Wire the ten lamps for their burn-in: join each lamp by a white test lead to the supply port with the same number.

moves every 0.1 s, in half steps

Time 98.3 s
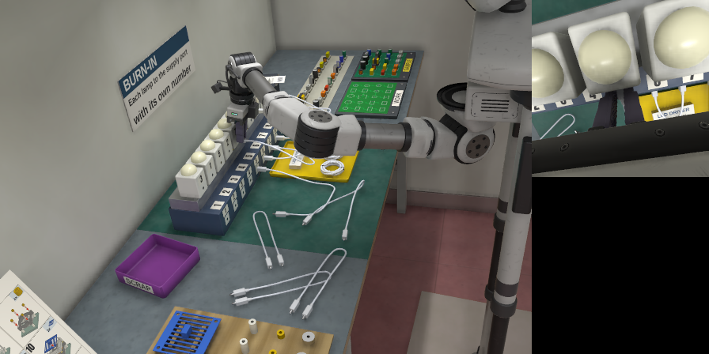C534 R457703601483598505531500595011e509657520

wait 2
R499500498500500500510
R499500498500500500509
hold
R502500499
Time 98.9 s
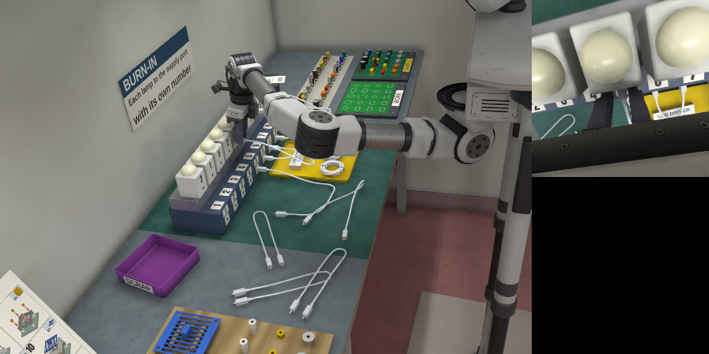C534 R457703601483598506531500595021e510657519

R505488497500498500500
R512464488500494500500
R521460461500482500500
R534482423499464498500
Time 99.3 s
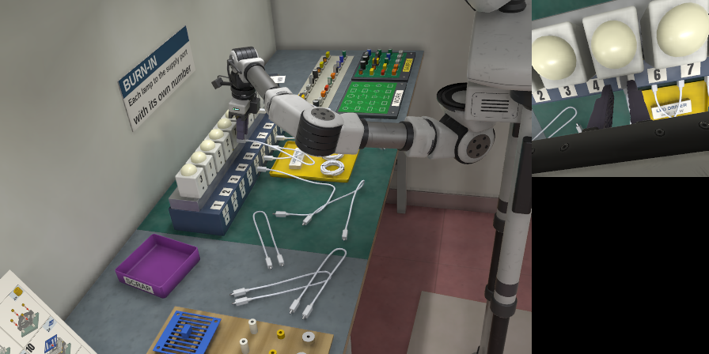C534 R459697598482598505526500597020e511654516

R536508396499448498500
R531520385500438500500
R522526385499432503500
R515530386500430504500
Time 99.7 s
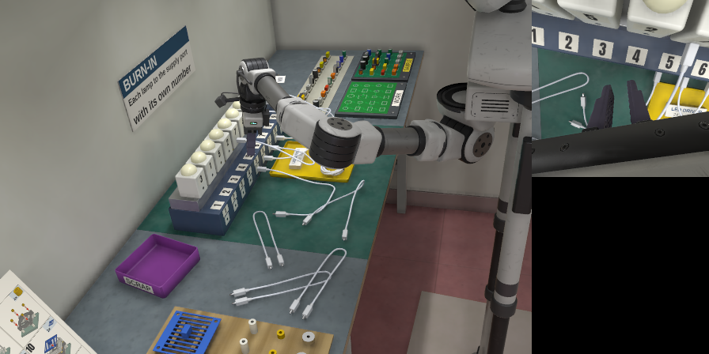C534 R465700575481598497484500599020e519652498

R514532387498432505500
R512532387497432504500
R513530389497432504500
R513530389496432502500
